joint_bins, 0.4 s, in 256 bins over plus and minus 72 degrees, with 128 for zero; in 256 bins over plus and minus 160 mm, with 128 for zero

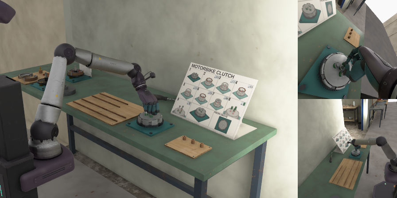R joints -24 35 -41 83 -16 65 90, 561 -146 62, 0 1 -100, -8 -100 -1, 0, tips 17 35 105, 19 56 108, 7 45 63, -10 42 56, -22 42 51. Torso joints 540. Base. Camera -635 -1314 787, 66 66 -36, 70 -71 0

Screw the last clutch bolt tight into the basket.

137 142 125 106 144 160 155 0 128 128 128 128 128 128 128 128 128 128 128 128 128 128 128 128 128 128 128
